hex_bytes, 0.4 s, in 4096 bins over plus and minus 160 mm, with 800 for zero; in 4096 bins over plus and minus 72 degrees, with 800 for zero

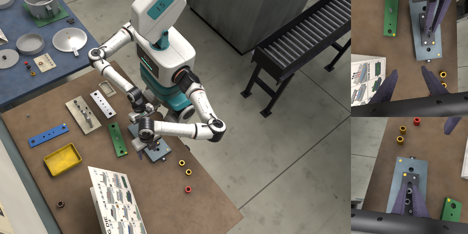R -44 1371 709, 29 88 -38, -80 0 -60, 16. L -47 1270 558, 0 100 0, 80 0 60, 67. Base. Camera 1453, 6 86 51, 100 -7 0

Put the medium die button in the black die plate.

7BB800882800800800F0F8008008008008008007A2800800800
